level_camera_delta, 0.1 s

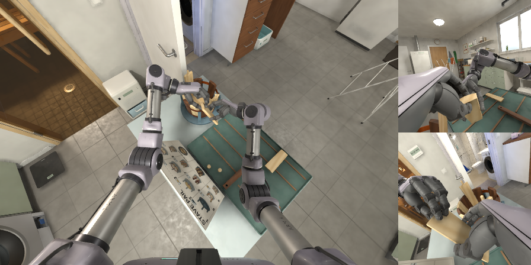R 57 613 336, -84 47 -26, -16 23 96, 43, tips 15 17 124, 23 76 125, 5 76 125, -12 43 56, -28 40 51. L 18 555 344, 53 75 -41, -85 45 -28, 10, tips 15 -34 124, 21 -59 125, 5 -59 125, -11 -40 64, -27 -38 58. Base. Head 0 69. Camera 856, 0 93 36, 100 0 0

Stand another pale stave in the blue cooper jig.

R500500500500500500485t501514498i499493499m500494499r500500500l500500500 L500500500500500500490t503473488i499515494m500513493r500500497l500500498 B500500500
